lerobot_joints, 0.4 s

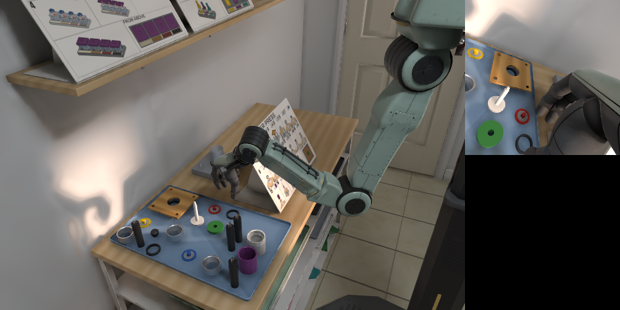R joints -36 10 122 -32 -105 40, 520 199 171, 2 -1 -100, 94 -34 2, 50, tips 19 22 149, 31 91 150, 8 90 150, -13 48 80. Torso joints 680. Base. Camera -70 902 877, 53 -66 -53, -80 -59 -6
{"j1.pos": -35.5, "j2.pos": 9.6, "j3.pos": 122.1, "j4.pos": -31.7, "j5.pos": -105.3, "j6.pos": 39.6, "grip.pos": 43, "thumb_x.pos": 19.2, "thumb_y.pos": 21.9, "thumb_z.pos": 148.6, "index_x.pos": 30.8, "index_y.pos": 91.0, "index_z.pos": 149.8, "middle_x.pos": 8.1, "middle_y.pos": 90.2, "middle_z.pos": 149.8, "ring_x.pos": -13.4, "ring_y.pos": 48.5, "ring_z.pos": 79.7, "t1.pos": 679.8, "forward.pos": 0.0, "left.pos": 0.0, "turn_left.pos": 0.0}

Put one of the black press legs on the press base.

{"j1.pos": -42.7, "j2.pos": 3.0, "j3.pos": 127.1, "j4.pos": -28.3, "j5.pos": -102.5, "j6.pos": 37.1, "grip.pos": 43, "thumb_x.pos": 19.0, "thumb_y.pos": 21.9, "thumb_z.pos": 148.9, "index_x.pos": 30.8, "index_y.pos": 91.1, "index_z.pos": 149.7, "middle_x.pos": 8.1, "middle_y.pos": 90.4, "middle_z.pos": 149.8, "ring_x.pos": -13.4, "ring_y.pos": 48.5, "ring_z.pos": 80.5, "t1.pos": 679.8, "forward.pos": 0.0, "left.pos": 0.0, "turn_left.pos": 0.0}
